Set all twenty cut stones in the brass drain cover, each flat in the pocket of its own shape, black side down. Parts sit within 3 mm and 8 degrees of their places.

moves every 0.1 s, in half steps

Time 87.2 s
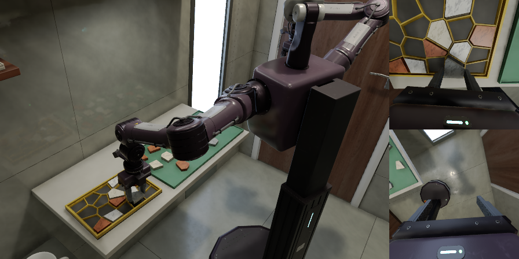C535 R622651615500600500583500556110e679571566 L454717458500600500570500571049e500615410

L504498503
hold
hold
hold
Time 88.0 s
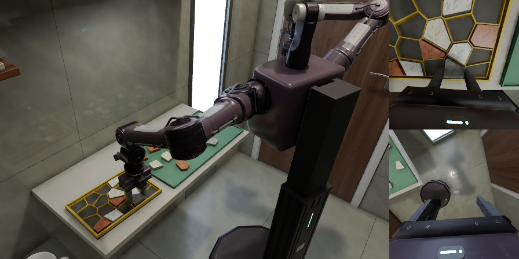C535 R622650615500600500583500556110e679571566 L454721459500600500570500571049e499616411

L502510498
L502504498500500500510
L502500498500500500509
hold
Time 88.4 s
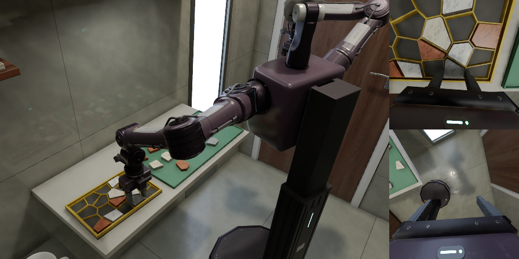C535 R622651615500600500583500556110e679571566 L454722458500600500570500571049e498616412

hold
L502498500
hold
hold
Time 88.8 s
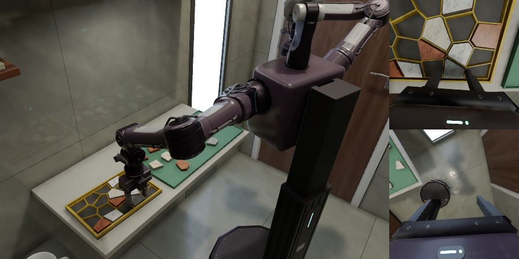C535 R622651615500600500583500556110e679571566 L454722458500600500570500571058e498616412

hold
L502486498
L504472501500500500503
L512470510
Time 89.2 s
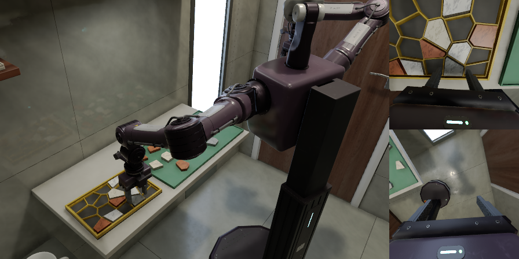C535 R622651615500600500583500556110e679571566 L454718459500600500570500571058e499615411

L520474522500502500500e505506497
L534480539500506500500e500510498
L547486555500508500500
L562492572500510500500
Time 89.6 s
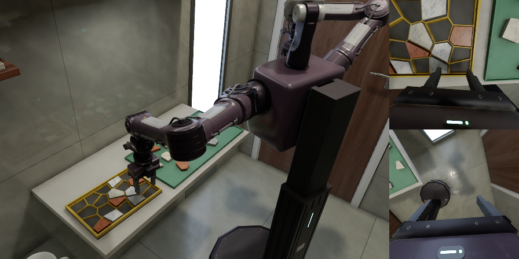C535 R622650615500600500583500556110e679571566 L463715469500600500573500568061e499616411

L572494584500510500500
L579496593500510500500
L582500596500512498500
L581504594500512498500
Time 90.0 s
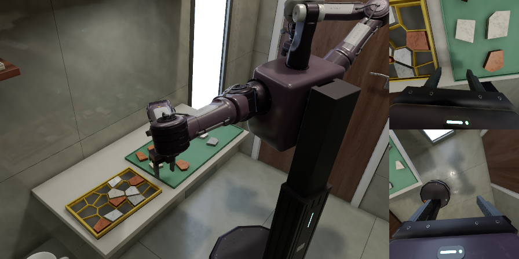C535 R622651615500600500583500556110e679571566 L480715490500600500579500562061e489619419

L576506587500512500500
L567506577500510500500
L556506563500508500500
L542506546502506500500
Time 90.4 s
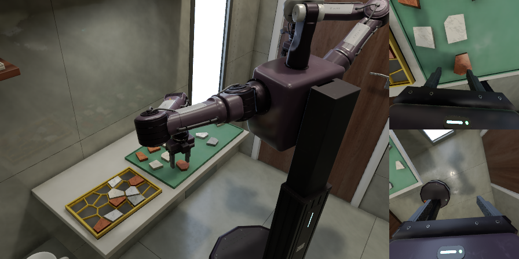C535 R622651615500600500583500556110e679571566 L493716505500600500583500556061e475626437

L529506532502504500500
L517504517
L509502508
hold
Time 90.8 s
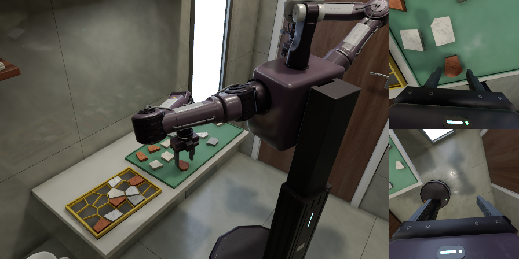C535 R622651615500600500583500556110e679571566 L497717509500600500584500555061e472628443

hold
hold
hold
hold
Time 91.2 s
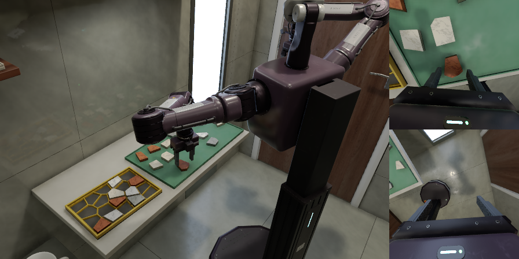C535 R622651615500600500583500556110e679571566 L497717509500600500584500555061e472629443

hold
L500500498
hold
hold
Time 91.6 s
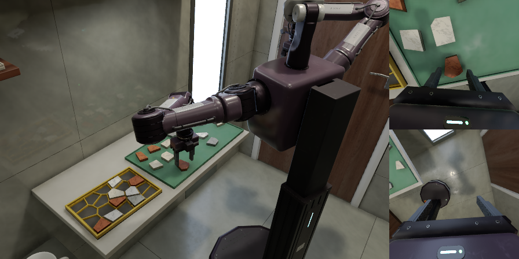C535 R622651615500600500583500556110e679571566 L496717509500600500584500555061e472628443

hold
L500510498
L500520498
L502518498
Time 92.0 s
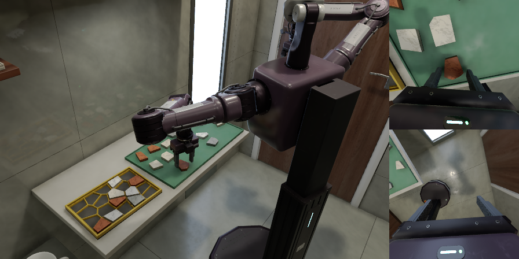C535 R622651615500600500583500556110e679571566 L496720509500600500584500555061e472629443

L500512498
hold
hold
hold
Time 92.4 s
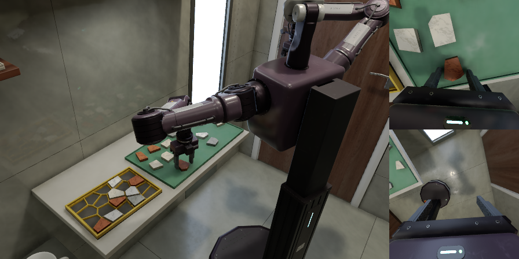C535 R622651615500600500583500556110e679571566 L496721509500600500584500555061e472629444

L502500500500500500480
hold
hold
L500498498
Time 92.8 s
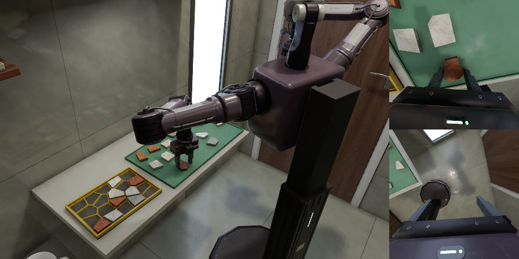C535 R622651615500600500583500556110e679571566 L496722509500600500584500555050e472630444

Le497492506
hold
hold
hold
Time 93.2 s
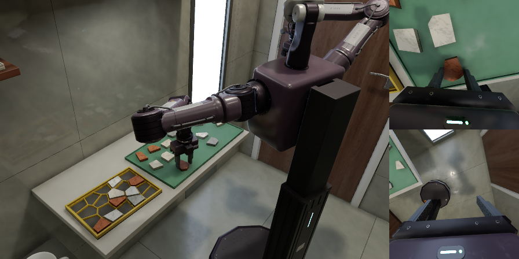C535 R622651615500600500583500556110e679571566 L496721509500600500584500555049e472629444

L500486498
L498472498
L492468490500496500500
L479470480500488500500
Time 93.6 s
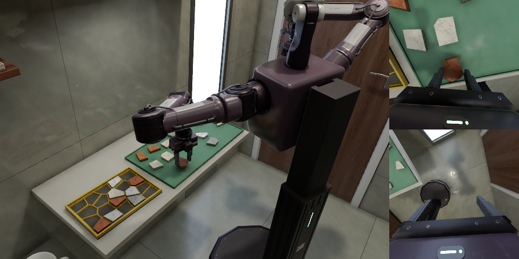C535 R622651615500600500583500556110e679571566 L495716508500600500582500557049e473627442

L461476469500480500500
L445484456500472500500
L429490443500464500500
L417494432500458500500
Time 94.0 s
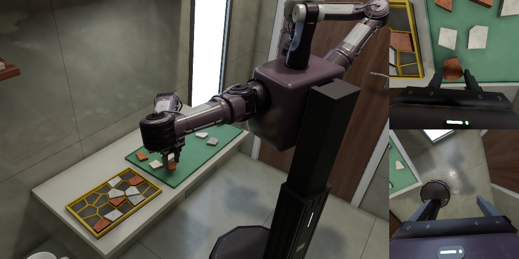C535 R622651615500600500583500556110e679571566 L481713497500600500567500575049e480623429

L407496428500452500500
L404498426500450502500
L402498423500450502500
L402498421500450500500
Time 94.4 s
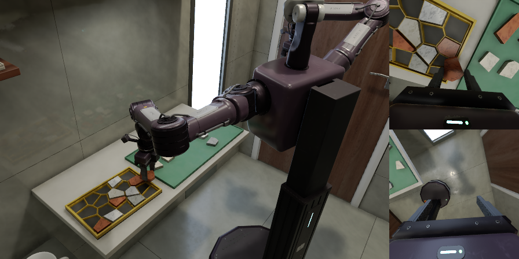C535 R622651615500600500583500556110e679571566 L459713481500600500534500594049e489620419

L402498421500450500500e512502488
L402498423500450502500e502500498
L402500423498450502500e490490510
L404502424498450502500e483498515
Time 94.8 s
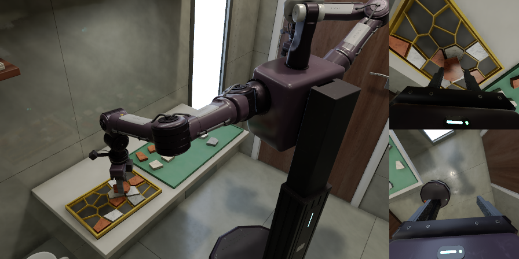C535 R622651615500600500583500556110e679571566 L437713464501600500496500600049e490618418

L408504426500452502500
L413504431500456502500
L425508440500462502500
L439508453500468502500
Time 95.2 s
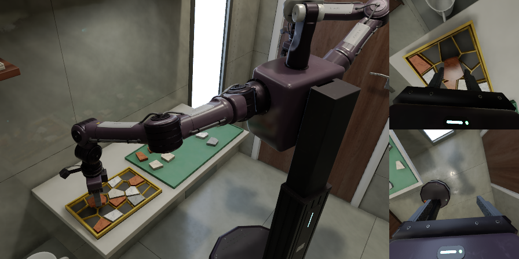C535 R622650615500600500583500556110e679571566 L419715450500600501465499594049e484620424

L456508464498476502500
L470506474498482500500
L482502485500490500500
L493500493500496502500
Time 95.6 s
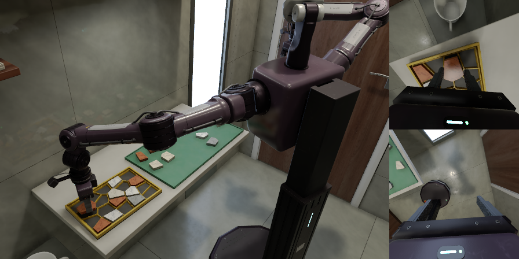C535 R622651615500600500583500556110e679571566 L412717445500600500454500589049e480623429

L498498498500498502500
hold
hold
hold
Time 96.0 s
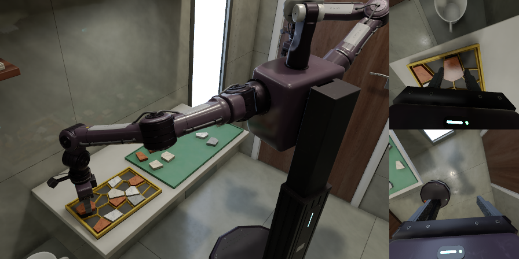C535 R622650615500600500583500556110e679571566 L412717445500600500454500589049e480623429

hold
hold
L506496501
hold
